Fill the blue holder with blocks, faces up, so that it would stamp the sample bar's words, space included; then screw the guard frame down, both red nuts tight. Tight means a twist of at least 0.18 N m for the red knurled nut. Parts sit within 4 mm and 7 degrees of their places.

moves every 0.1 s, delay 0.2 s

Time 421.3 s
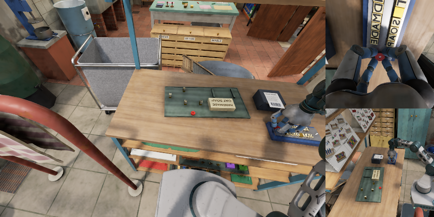C553 R647649335499600501429500430023t500480658i521500659m500521659r480500658e607574275

R500500500500523500500t500506497i488500494m500488494r510500495
R500500500500544500500t500505498i491500496m500491496r508500497e501502499
R500500500500554501500i490500496r509500496
R500500500499556501500t500506497i489500495m500489495r510500495
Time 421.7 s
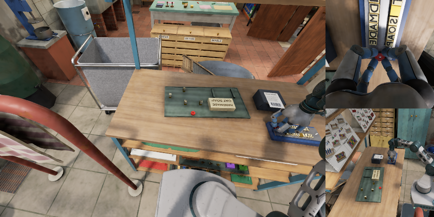C553 R647649335499600501420500440020t500481657i520500658m500520658r481500657e607573275

R500500500499556501500t500507497i488500494m500488494r512500494
R500499500499556500500i487500494m500487494e500500501
R500499500499556500500t500507497
R500500500500556500500
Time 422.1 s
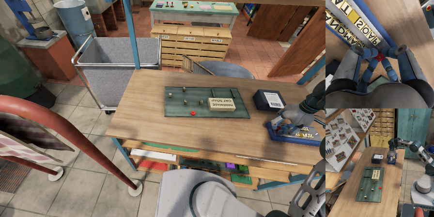C553 R647649334499600501402499517020t500481657i520500658m500520658r481500657e607573275

R500500500500556500500e500498500
R500499500500557501500
R500499501500557501500e502501501
R500499501499556501500
